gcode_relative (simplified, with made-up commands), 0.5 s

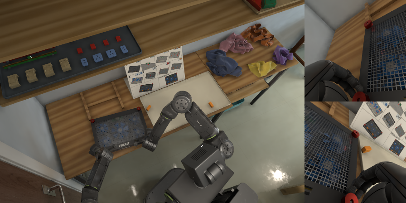R 426 -49 52, 0 0 -100, 68 -73 0, 23, tips 13 22 105, 20 57 105, 5 57 105, -8 35 47, -18 35 43. L 564 227 51, 0 0 -100, -99 -14 0, 23, tips 13 -21 104, 20 -56 106, 5 -57 106, -8 -35 48, -18 -34 44. Base. Camera 126 281 1362, 31 -35 -88, -70 -71 4

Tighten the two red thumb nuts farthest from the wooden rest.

T1 G91 G1 X-0.1 Y-0.1 Z0.7 A-0.1 B0.0 C50.0 S35.0
T1 M100 (thumb) 0.0 -6.8 0.0
T1 M100 (index) -0.1 4.9 -0.1
T1 M100 (middle) 0.0 5.0 -0.2
T1 M100 (ring) 0.1 -0.4 4.4
T1 M100 (little) -0.3 -2.0 5.4
T2 G91 G1 X-0.7 Y-0.4 Z1.2 A0.1 B0.4 C-28.2 S35.9
T2 M100 (thumb) 0.0 5.5 0.0
T2 M100 (index) -0.9 -7.7 -0.7
T2 M100 (middle) 0.0 -5.3 -1.0
T2 M100 (ring) 0.0 1.1 5.6
T2 M100 (little) 0.7 1.1 3.6
